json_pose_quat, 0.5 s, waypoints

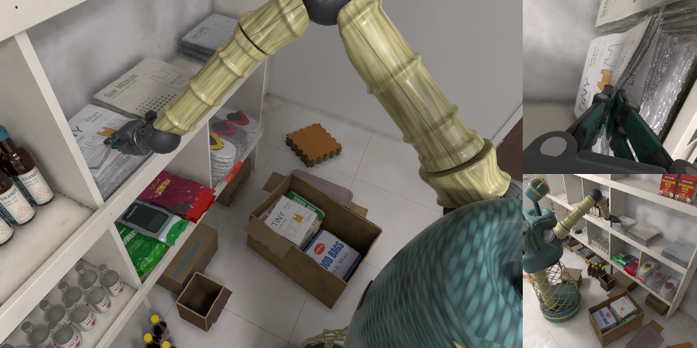R 957 -40 1076, 84 4 -53, -53 -9 -84, 3. Camera 273 350 1782, 31 -57 -76, -83 -55 8
{"arm": {"position": [0.957, -0.040, 1.076], "rotation": [0.338, -0.651, 0.586, -0.345], "gripper": 0.003}}

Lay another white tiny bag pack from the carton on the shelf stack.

{"arm": {"position": [0.957, -0.039, 1.071], "rotation": [0.336, -0.648, 0.589, -0.346], "gripper": 0.000}}
